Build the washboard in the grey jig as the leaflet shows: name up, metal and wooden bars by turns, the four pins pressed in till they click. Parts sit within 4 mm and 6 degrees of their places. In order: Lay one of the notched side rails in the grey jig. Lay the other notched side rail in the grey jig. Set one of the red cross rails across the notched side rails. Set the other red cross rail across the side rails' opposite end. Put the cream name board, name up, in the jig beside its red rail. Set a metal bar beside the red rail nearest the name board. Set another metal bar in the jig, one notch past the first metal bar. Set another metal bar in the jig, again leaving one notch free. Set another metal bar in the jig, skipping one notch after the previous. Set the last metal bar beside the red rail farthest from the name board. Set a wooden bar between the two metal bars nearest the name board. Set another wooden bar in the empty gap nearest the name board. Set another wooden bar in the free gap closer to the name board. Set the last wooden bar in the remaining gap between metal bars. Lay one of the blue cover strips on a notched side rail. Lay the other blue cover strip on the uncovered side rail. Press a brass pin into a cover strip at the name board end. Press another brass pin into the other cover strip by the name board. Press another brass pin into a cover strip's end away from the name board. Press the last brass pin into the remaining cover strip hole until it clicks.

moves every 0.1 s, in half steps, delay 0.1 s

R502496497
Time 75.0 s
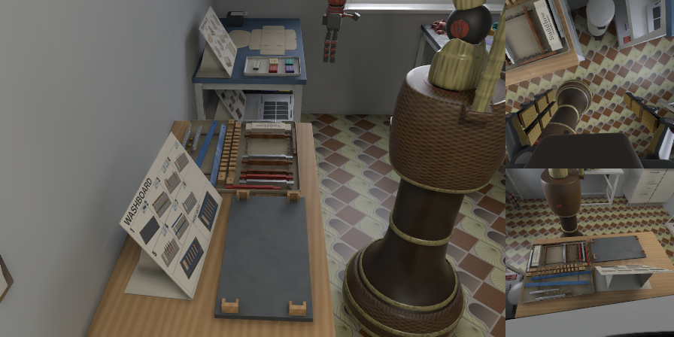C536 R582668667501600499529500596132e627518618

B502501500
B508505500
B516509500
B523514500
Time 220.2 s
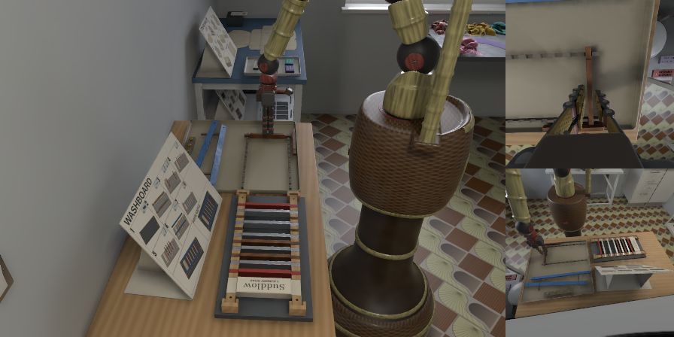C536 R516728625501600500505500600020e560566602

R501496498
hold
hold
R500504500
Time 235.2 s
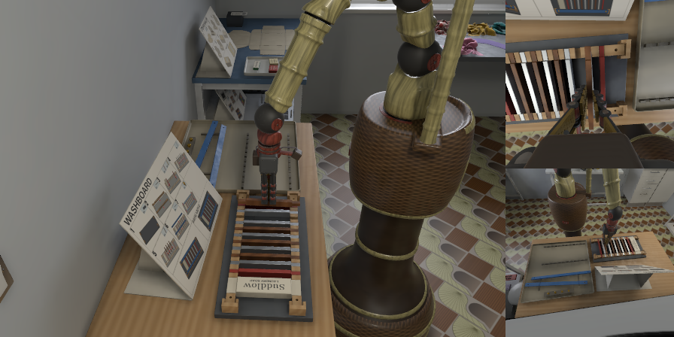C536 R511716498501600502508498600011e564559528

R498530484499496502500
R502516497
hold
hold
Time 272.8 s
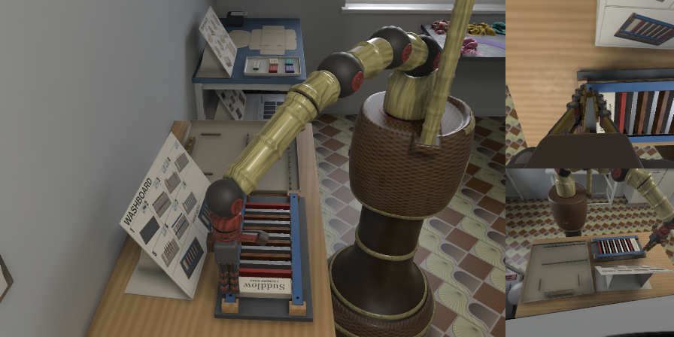C536 R485718418501600500505500600011e554608488

hold
R501500506500502500500
R500502507
R500504507
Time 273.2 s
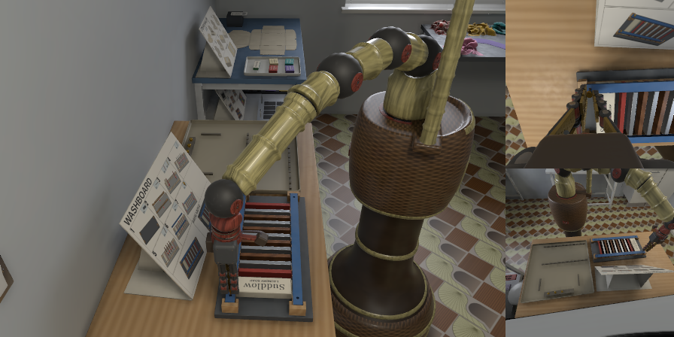C536 R484719419501600501506499600011e554609488

R502504504
R505506503
R506506502
R503504502
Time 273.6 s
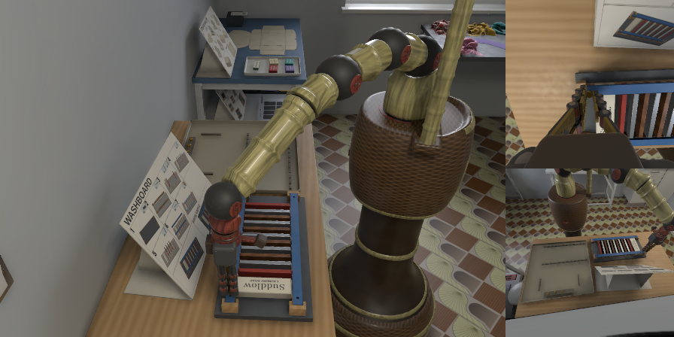C536 R484721419501600501506499600011e553610488

R503502502
R503504502
R503508502
R503510502
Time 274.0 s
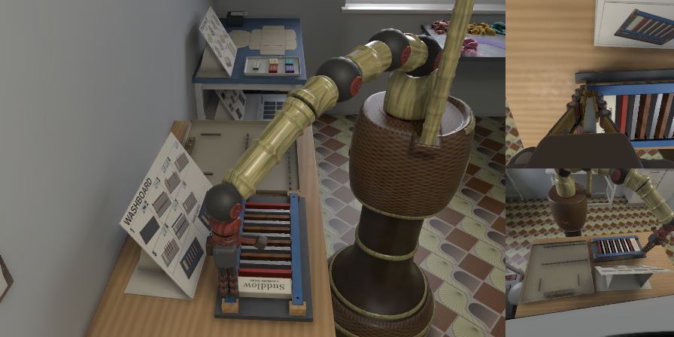C536 R484722419501600501506499600011e553611488

R503512502
R503510502
R503514502
R503516502
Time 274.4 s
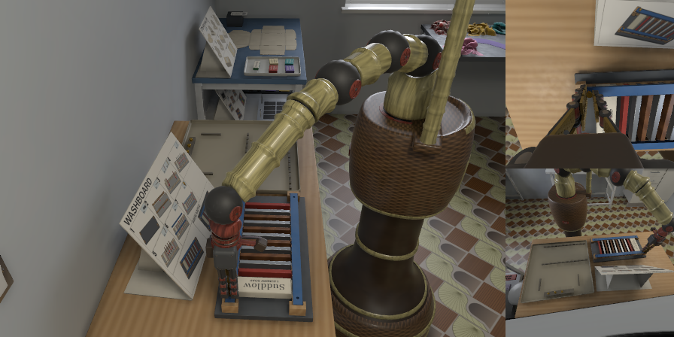C536 R484724419501600501506499600011e553613488

R503520502
R505522503
R505518503
R503496502
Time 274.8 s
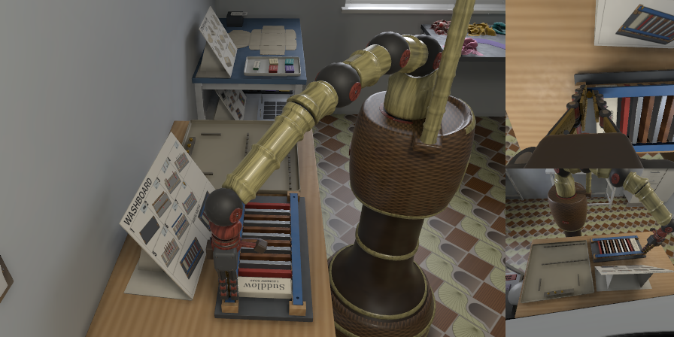C536 R484725419501600501506499600011e553615488

hold
hold
hold
hold
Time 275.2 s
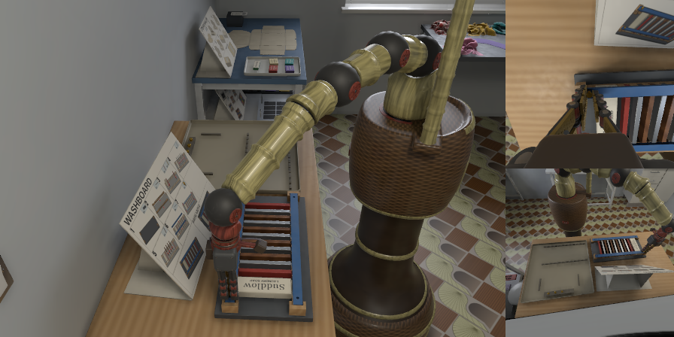C536 R484725419501600501506499600011e553614488

hold
R503496502500500500514
R505496503500500500509
hold
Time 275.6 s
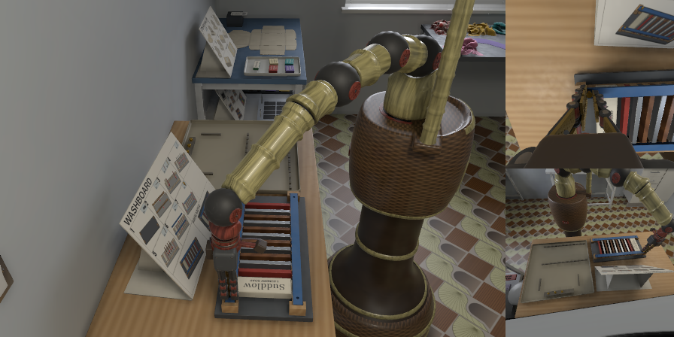C536 R484725419501600501506499600011e553614488

hold
hold
hold
hold
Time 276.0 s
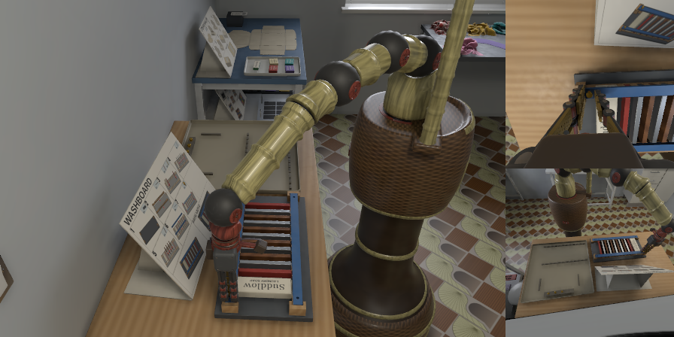C536 R484725419501600501506499600020e553613488

R503496502
hold
hold
hold
R506472506
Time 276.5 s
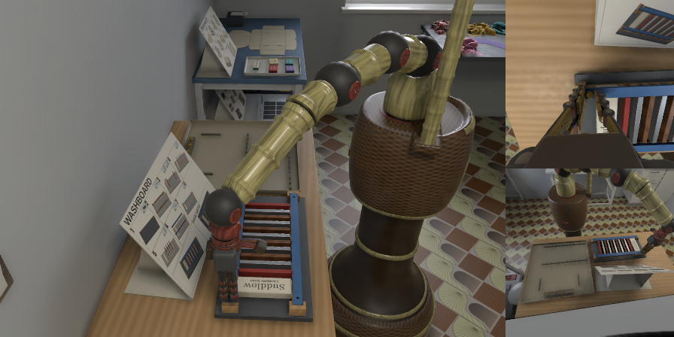C536 R484725419501600501506499600020e553614488

R510450514499500502504
R519442539499500502500
R534452571
R540468599
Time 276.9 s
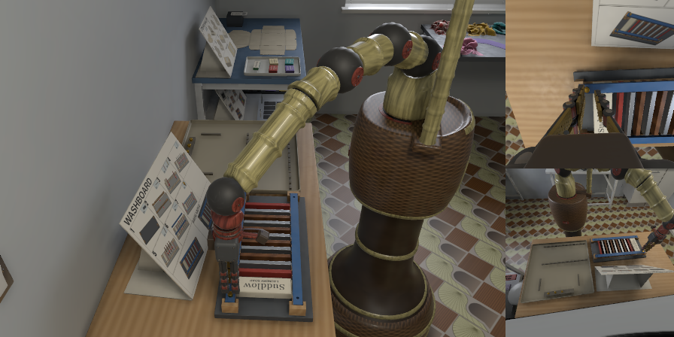C536 R486718423500600500506500600020e554602490

R543480616
R539494628
R532496635
R524498639
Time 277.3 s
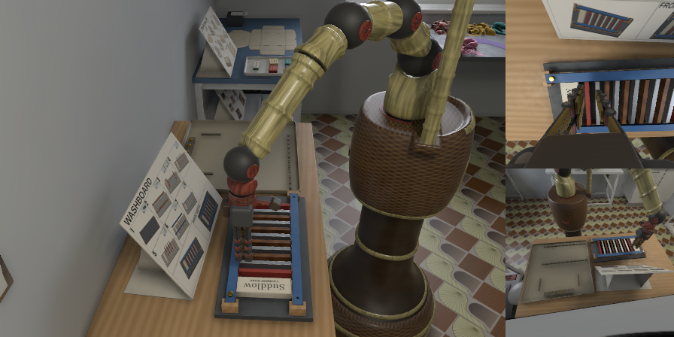C536 R494714446500600500506500600024e558580503

R517496639
R506496639
R497498640
R487498641
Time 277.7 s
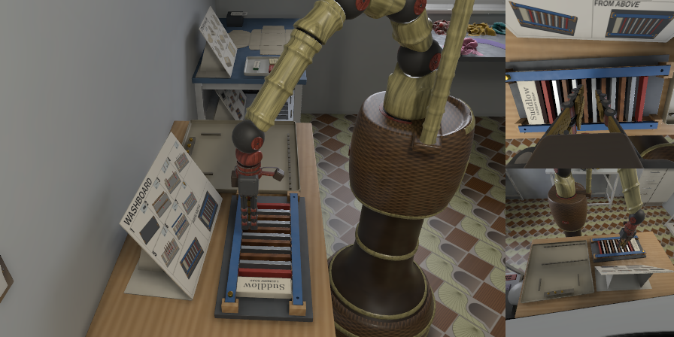C536 R497714476500600499506501600024e559569518

R480496641
R471496637
R465496635
R456498634
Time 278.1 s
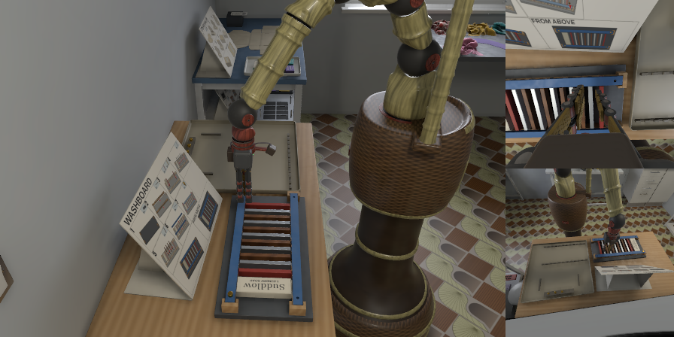C536 R492714505501600499506501600024e556564533

R448498631
R442496630502498501500
R437496626
R432496623
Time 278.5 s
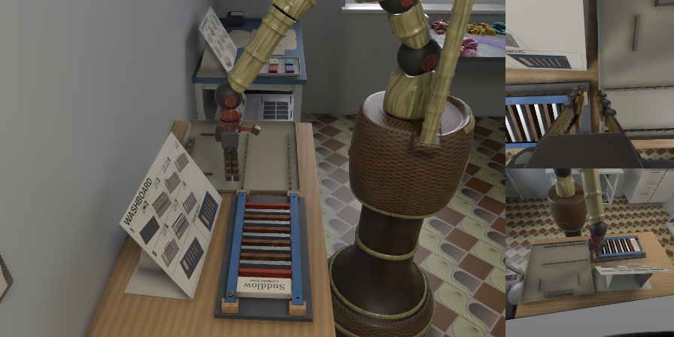C536 R481714533501600499506501600024e550565548

R429496621
R424496620
R419496617
R417498613
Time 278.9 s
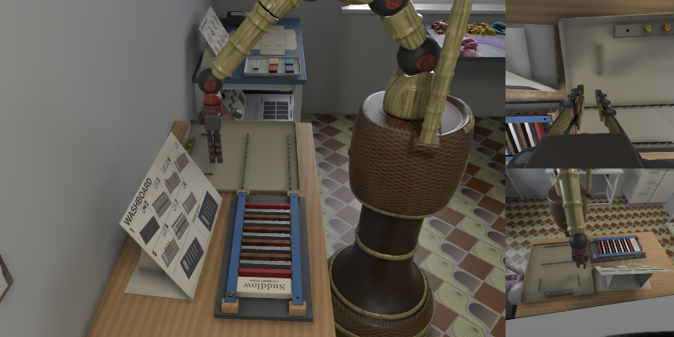C536 R466714558501600499505501600024e542571562

R414500611
R415508605
R419520595
R435534575
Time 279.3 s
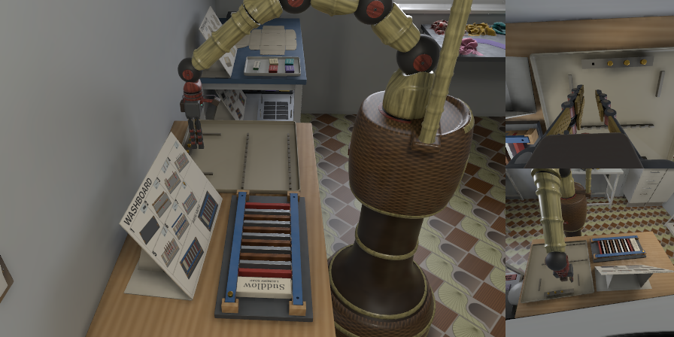C536 R447715582502600499505501600024e533584575

R454546554
R475544529
R491536511
R499518502
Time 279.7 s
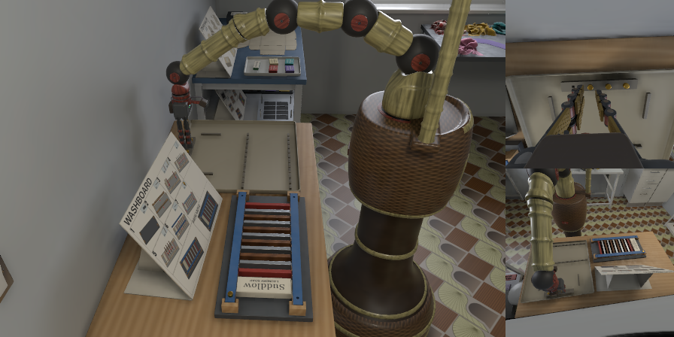C536 R436724594502600499505501600024e526601581

hold
hold
hold
hold
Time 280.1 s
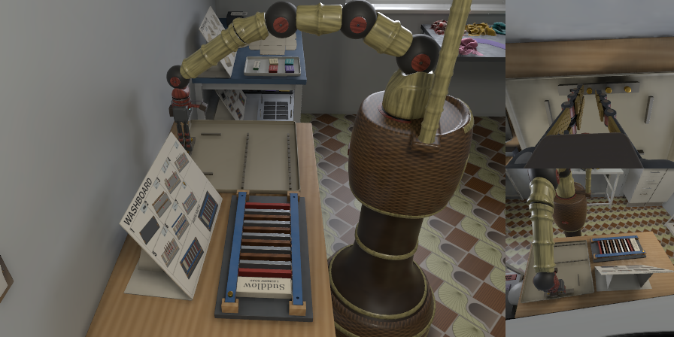C536 R436727594501600500505500600024e526603581

hold
R500504500
R500510500502500501500
R503514499
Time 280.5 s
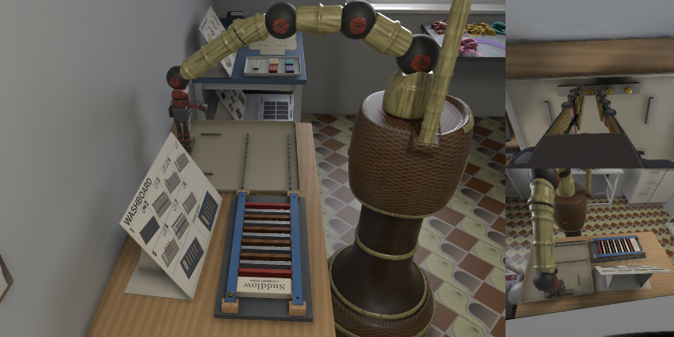C536 R435728594501600500505500600024e526604581

R503512499
R503508502
R503504502
hold
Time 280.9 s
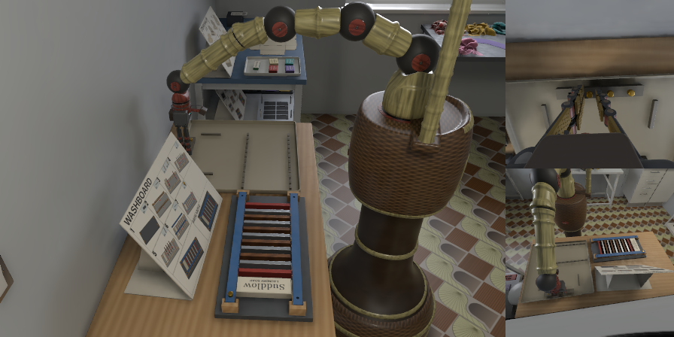C536 R435731594501600501505499600024e525606581

hold
R504496501500500500476
hold
hold
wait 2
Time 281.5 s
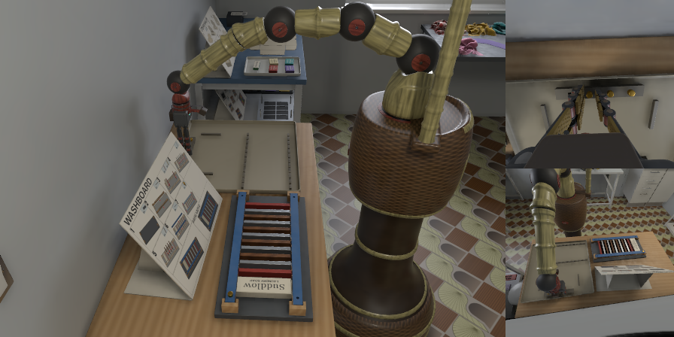C536 R435732594501600501505499600020e525607581

hold
hold
hold
hold
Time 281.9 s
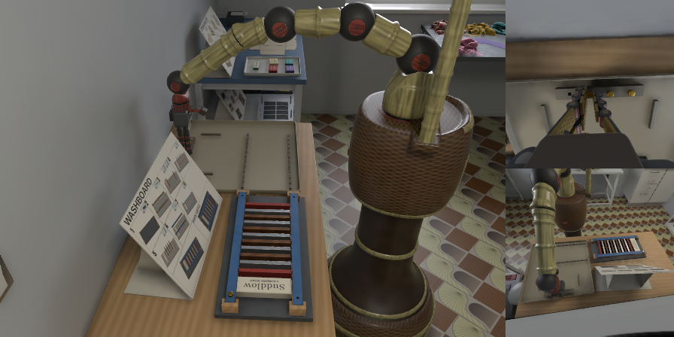C536 R435732594501600501505499600011e525607581

hold
R503474499
R504448498
R514424486
R533418469
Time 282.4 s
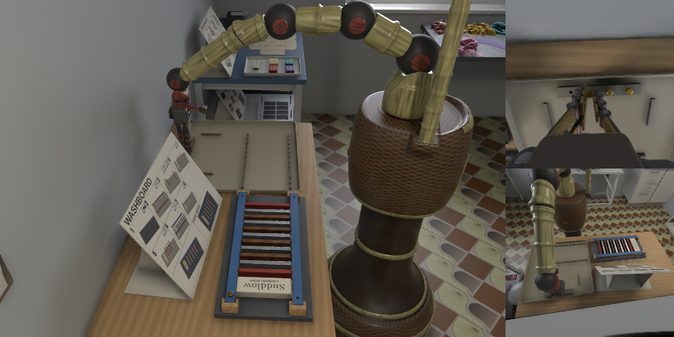C536 R435727594500600501505499600011e526603581

R555428440
R574446415
R584470397
R586486394
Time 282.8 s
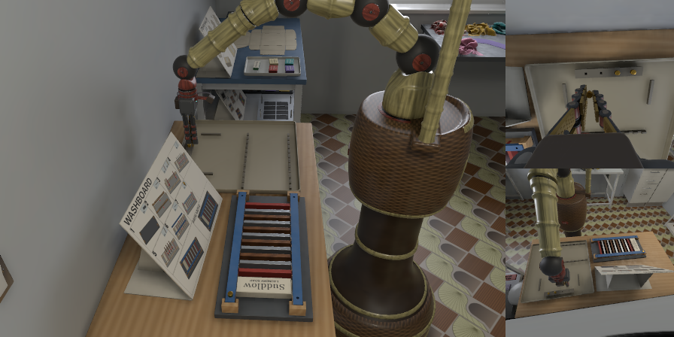C536 R446713582499600501505499600011e534583574

R584496393
R582498392
R581498390
R582498389
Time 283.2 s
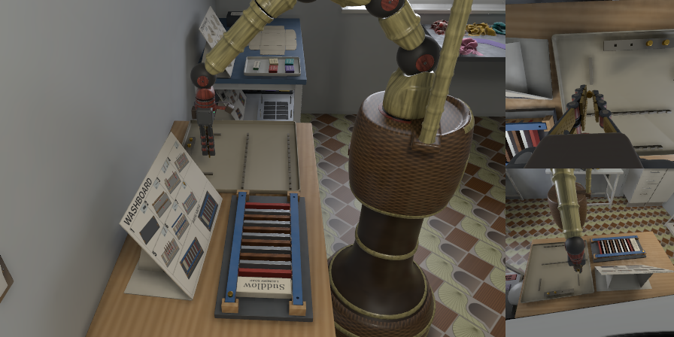C536 R463711559500600501505499600011e542571562

R579496387
R577496385
R575498384
R574498383
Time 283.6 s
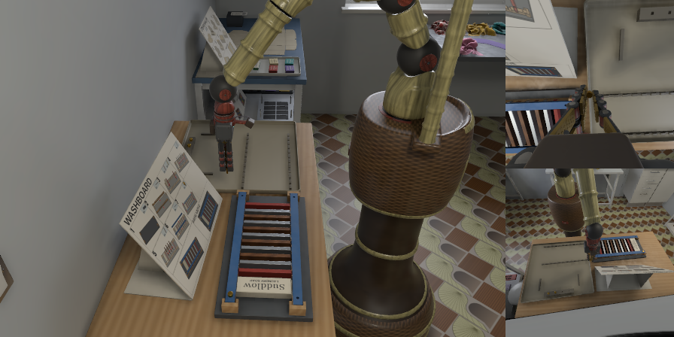C536 R480711534500600502505498600011e551564549

R570496381
R569496380
R566498380
R561498377
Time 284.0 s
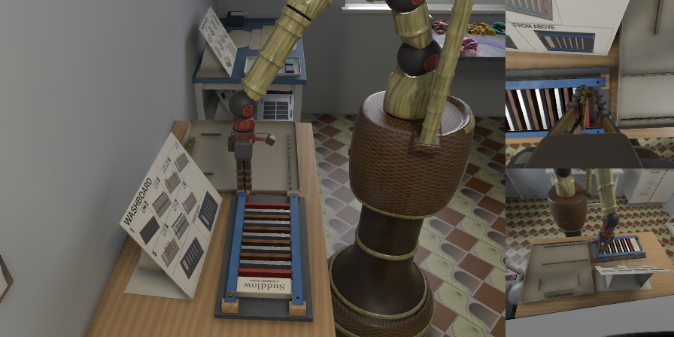C536 R495711509500600502505498600011e558561535

R559496376
R556496374
R554496373
R553496371
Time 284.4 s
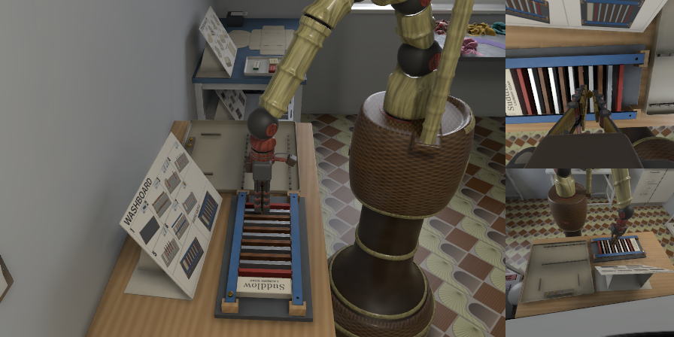C536 R507711483500600502505498600011e565562521

R548496371
R545496369496502499500
R540496368
R538496369
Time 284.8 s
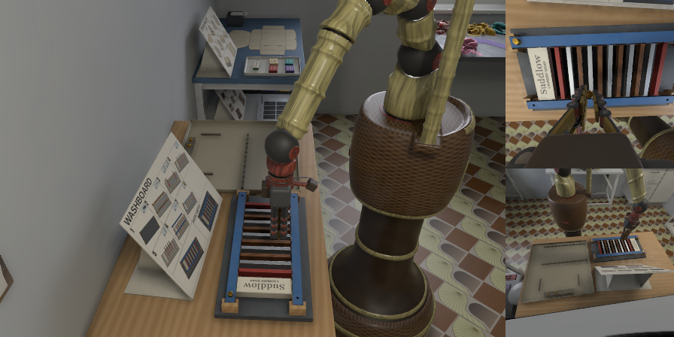C536 R518711455500600502506498600011e571566506

R533498373
R527504381
R521512401
R515520424
